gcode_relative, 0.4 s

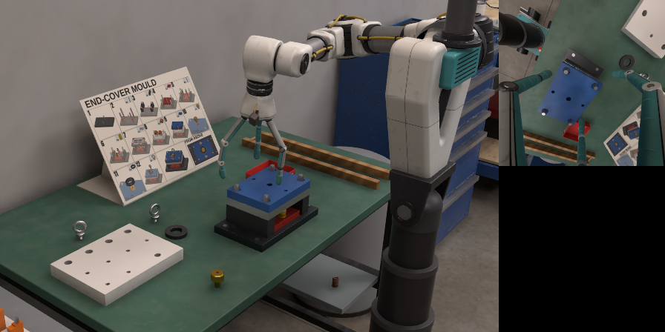R 408 40 1028, 7 -3 -100, 100 1 7, 138, tips 0 -74 199, 66 38 200, -66 38 200. Base. Camera -484 1256 1735, 54 -73 -42, -80 -61 3

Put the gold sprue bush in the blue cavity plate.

G91 G1 X-31.5 Y87.2 Z0.1 A0.3 B1.5 C0.0 S100.8
M100 (thumb) 0.0 16.4 0.0
M100 (index) -13.1 -7.8 -0.1
M100 (middle) 14.3 -7.8 -0.1
